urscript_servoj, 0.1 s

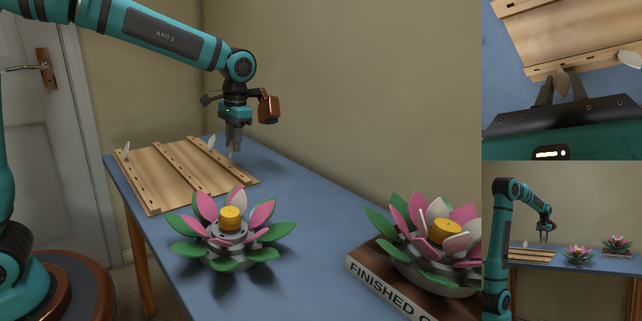R joints 15 6 105 0 71 -10, 667 -164 90, -4 0 -100, 9 100 0, 31. Camera 204 -792 406, 56 71 -42, 79 -61 2
servoj([0.2619, 0.0991, 1.8317, -0.0057, 1.2446, -0.1716])
rq_move(183)

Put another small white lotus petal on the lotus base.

servoj([0.3543, 0.0759, 1.7946, 0.0213, 1.3260, -0.1500])
rq_move(188)
